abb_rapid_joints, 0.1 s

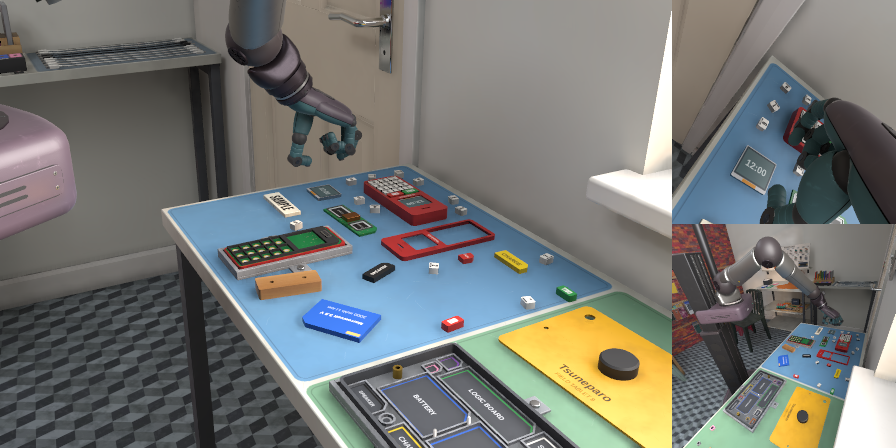R joints 33 71 50 93 64 -51 -75, 638 -22 50, 0 1 -100, 88 -47 -1, 27, tips 16 18 107, 16 76 107, 7 44 74, -10 41 66, -21 39 60. Torso joints 746. Base. Camera -260 -647 450, 75 51 -41, 56 -83 0
MoveAbsJ [32.8,70.9,50.4,93.2,64.3,-51.0,-75.1], vmax, fine, tool0;
g_MoveTo 27.2;
Set_thumb [16.3,17.5,106.6];
Set_index [16.2,75.9,107.4];
Set_middle [6.5,43.6,74.3];
Set_ring [-9.5,40.6,65.9];
Set_little [-21.5,39.3,59.7];
Set_torso [746.1];
Set_base [0.0,0.0,0.0];

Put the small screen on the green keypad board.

MoveAbsJ [30.3,73.6,49.2,90.4,63.5,-53.0,-71.7], vmax, fine, tool0;
Set_thumb [16.5,17.5,106.3];
Set_index [16.1,76.0,107.3];
Set_middle [6.6,43.7,73.6];
Set_ring [-9.5,40.5,65.7];
Set_little [-21.3,39.4,59.8];
Set_base [-0.2,-0.1,0.0];
